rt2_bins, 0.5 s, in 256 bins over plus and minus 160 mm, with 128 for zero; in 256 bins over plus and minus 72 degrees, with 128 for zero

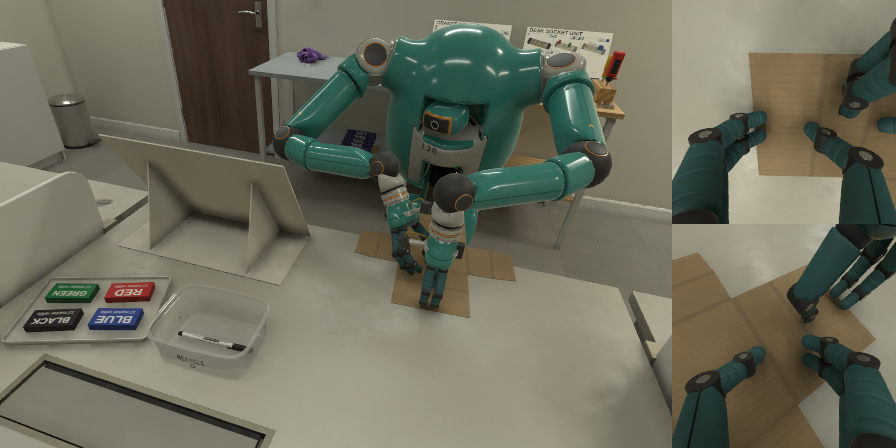R 481 -8 771, 39 52 -76, 87 -48 12, 39, tips 0 -29 145, 12 27 146, -12 28 147. L 568 22 769, 2 -1 -100, -100 -2 -2, 41, tips 0 31 146, 12 -27 146, -12 -27 146. Base. Camera 1223 -10 1345, -80 -22 -56, -29 96 4

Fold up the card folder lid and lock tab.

0 128 128 128 128 128 128 175 128 129 128 128 128 128 128 128 128 133 129 144 127 130 128 172 128 122 127 128 127 129 128 128 128 128 128 128
